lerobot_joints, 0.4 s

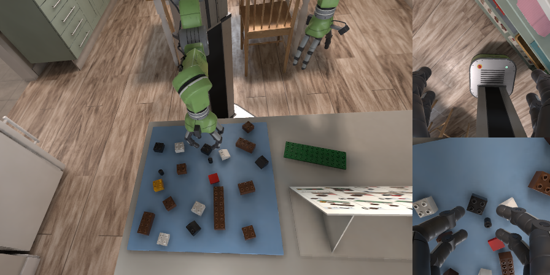R joints 40 -28 57 84 121 147 45, 334 -408 946, 0 0 -100, 81 59 0, 40, tips 18 -28 146, 18 28 147, -18 28 147, -18 -28 147. L joints -15 -50 87 72 126 140 -129, 370 118 987, 0 0 -100, 0 -100 0, 126, tips 18 74 147, 18 -74 147, -18 -74 147, -18 74 147. Torso joints 809. Base. Camera 682 -622 1565, -48 30 -83, 68 72 -13
{"right_j1.pos": 39.8, "right_j2.pos": -28.1, "right_j3.pos": 56.7, "right_j4.pos": 83.6, "right_j5.pos": 121.0, "right_j6.pos": 146.8, "right_j7.pos": 44.7, "right_grip.pos": 32, "right_thumb_x.pos": 18.4, "right_thumb_y.pos": -28.5, "right_thumb_z.pos": 146.4, "right_index_x.pos": 18.4, "right_index_y.pos": 27.8, "right_index_z.pos": 146.8, "right_middle_x.pos": -18.4, "right_middle_y.pos": 27.8, "right_middle_z.pos": 146.8, "right_ring_x.pos": -18.4, "right_ring_y.pos": -27.9, "right_ring_z.pos": 146.8, "left_j1.pos": -15.3, "left_j2.pos": -50.4, "left_j3.pos": 87.0, "left_j4.pos": 72.2, "left_j5.pos": 126.1, "left_j6.pos": 140.0, "left_j7.pos": -128.6, "left_grip.pos": 100, "left_thumb_x.pos": 18.4, "left_thumb_y.pos": 74.0, "left_thumb_z.pos": 146.6, "left_index_x.pos": 18.4, "left_index_y.pos": -74.1, "left_index_z.pos": 146.5, "left_middle_x.pos": -18.4, "left_middle_y.pos": -74.1, "left_middle_z.pos": 146.5, "left_ring_x.pos": -18.4, "left_ring_y.pos": 74.1, "left_ring_z.pos": 146.5, "t1.pos": 808.7, "forward.pos": 0.0, "left.pos": 0.0, "turn_left.pos": 0.0}

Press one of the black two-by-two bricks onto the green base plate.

{"right_j1.pos": 39.4, "right_j2.pos": -29.2, "right_j3.pos": 52.7, "right_j4.pos": 89.5, "right_j5.pos": 119.7, "right_j6.pos": 148.3, "right_j7.pos": 59.7, "right_grip.pos": 32, "right_thumb_x.pos": 18.4, "right_thumb_y.pos": -28.3, "right_thumb_z.pos": 146.4, "right_index_x.pos": 18.4, "right_index_y.pos": 28.2, "right_index_z.pos": 146.9, "right_middle_x.pos": -18.4, "right_middle_y.pos": 28.2, "right_middle_z.pos": 146.9, "right_ring_x.pos": -18.4, "right_ring_y.pos": -28.2, "right_ring_z.pos": 146.9, "left_j1.pos": -15.3, "left_j2.pos": -50.4, "left_j3.pos": 87.0, "left_j4.pos": 72.3, "left_j5.pos": 126.1, "left_j6.pos": 140.0, "left_j7.pos": -128.6, "left_grip.pos": 100, "left_thumb_x.pos": 18.4, "left_thumb_y.pos": 74.0, "left_thumb_z.pos": 146.6, "left_index_x.pos": 18.4, "left_index_y.pos": -74.1, "left_index_z.pos": 146.5, "left_middle_x.pos": -18.4, "left_middle_y.pos": -74.1, "left_middle_z.pos": 146.5, "left_ring_x.pos": -18.4, "left_ring_y.pos": 74.1, "left_ring_z.pos": 146.5, "t1.pos": 808.7, "forward.pos": -0.2, "left.pos": 0.0, "turn_left.pos": 0.0}
